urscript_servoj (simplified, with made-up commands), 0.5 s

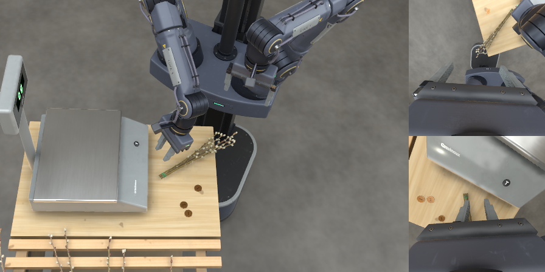R joints -33 47 0 90 -42 60 90, 494 -16 88, 22 -24 -95, -54 -84 8, 33. L joints -35 3 -8 94 -17 92 28, 351 163 317, 0 0 -100, 0 -100 0, 110. Torso joints 536. Camera 1282 260 1423, -55 -11 -82, -37 92 12
right: servoj([-0.5801, 0.8150, 0.0085, 1.5662, -0.7359, 1.0456, 1.5795])
right: rq_move(178)
left: servoj([-0.6096, 0.0498, -0.1341, 1.6421, -0.3038, 1.6139, 0.4865])
left: rq_move(0)
set_torso([0.536])

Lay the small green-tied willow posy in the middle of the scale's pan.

right: servoj([-0.5549, 0.9030, 0.0192, 1.5567, -0.7246, 0.8956, 1.6175])
right: rq_move(152)
left: servoj([-0.6099, 0.0494, -0.1338, 1.6430, -0.3036, 1.6135, 0.4873])
